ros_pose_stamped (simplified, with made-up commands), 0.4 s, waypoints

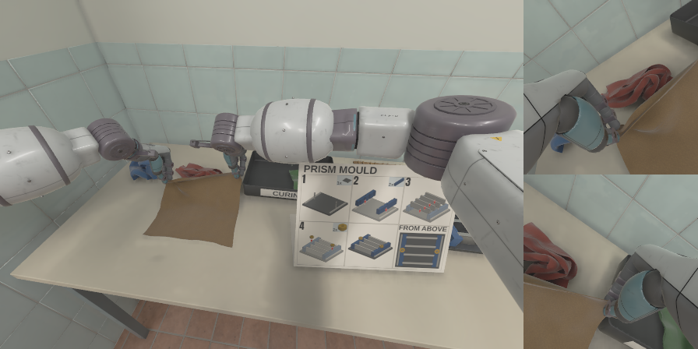R 786 158 106, 0 0 -100, 100 -2 0, 0, tips 20 49 154, 25 67 156, 5 61 153. L 747 414 95, -1 0 -100, -100 1 1, 0, tips 21 -46 154, 30 -65 155, 6 -60 154. Base. Head 6 40. Camera 211 8 589, 76 7 -64, 10 -100 0
right_pose: {position: {x: 0.7863, y: 0.1578, z: 0.1061}, orientation: {x: -0.715, y: -0.699, z: 0.002, w: 0.001}}
right_gripper: {position: 0.0000}
right_thumb: {thumb_x: 0.0196, thumb_y: 0.0490, thumb_z: 0.1542}
right_index: {index_x: 0.0250, index_y: 0.0672, index_z: 0.1555}
right_middle: {middle_x: 0.0049, middle_y: 0.0613, middle_z: 0.1532}
left_pose: {position: {x: 0.7467, y: 0.4144, z: 0.0948}, orientation: {x: 0.705, y: -0.709, z: -0.001, w: 0.003}}
left_gripper: {position: 0.0000}
left_thumb: {thumb_x: 0.0211, thumb_y: -0.0463, thumb_z: 0.1537}
left_index: {index_x: 0.0305, index_y: -0.0648, index_z: 0.1547}
left_middle: {middle_x: 0.0063, middle_y: -0.0604, middle_z: 0.1544}
base: {forward: 0.0000, left: 0.0000, turn_left: 0.000}
head: {pan: 0.098, tilt: 0.699}

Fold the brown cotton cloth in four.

right_pose: {position: {x: 0.7802, y: 0.1576, z: 0.1095}, orientation: {x: -0.715, y: -0.699, z: 0.001, w: 0.001}}
right_gripper: {position: 0.0002}
right_thumb: {thumb_x: 0.0247, thumb_y: 0.0804, thumb_z: 0.1410}
right_index: {index_x: 0.0284, index_y: 0.0459, index_z: 0.1459}
right_middle: {middle_x: 0.0062, middle_y: 0.0542, middle_z: 0.1496}
left_pose: {position: {x: 0.7430, y: 0.4147, z: 0.0952}, orientation: {x: 0.705, y: -0.709, z: -0.001, w: 0.002}}
left_gripper: {position: 0.0003}
left_thumb: {thumb_x: 0.0244, thumb_y: -0.0763, thumb_z: 0.1419}
left_index: {index_x: 0.0289, index_y: -0.0471, index_z: 0.1468}
left_middle: {middle_x: 0.0068, middle_y: -0.0523, middle_z: 0.1500}
base: {forward: 0.0001, left: 0.0000, turn_left: 0.000}
